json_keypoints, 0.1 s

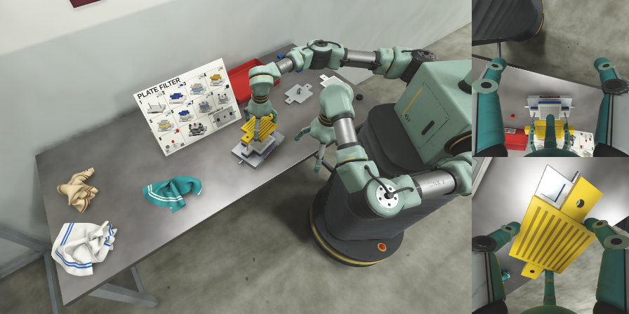R 632 -123 147, 0 1 -100, -73 68 0, 114, tips 0 -60 147, 60 32 147, -60 32 147. L 443 56 211, 0 0 -100, 22 98 0, 142, tips 0 82 147, 71 -41 147, -71 -41 147. Base. Camera 705 561 913, 3 -57 -82, -100 2 -5
{"right": {"points": [632.2, -124.0, 266.5, 681.6, -168.9, 146.3, 582.9, -77.7, 146.8], "thumb": [0.0, -59.8, 147.5], "index": [59.8, 31.7, 147.3], "middle": [-60.0, 31.8, 147.3]}, "left": {"points": [443.7, 56.1, 330.5, 461.0, 135.5, 210.7, 425.5, -22.7, 210.4], "thumb": [0.0, 82.0, 146.6], "index": [71.1, -41.1, 146.5], "middle": [-71.1, -41.0, 146.5]}, "base": [0.0, 0.0, 0.000]}

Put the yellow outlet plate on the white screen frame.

{"right": {"points": [632.4, -123.9, 261.1, 676.3, -163.7, 140.8, 588.7, -82.7, 141.3], "thumb": [0.0, -41.7, 146.6], "index": [27.6, 15.4, 146.3], "middle": [-27.9, 15.6, 146.3]}, "left": {"points": [443.8, 56.0, 330.5, 461.0, 135.6, 210.7, 425.5, -22.6, 210.3]}}
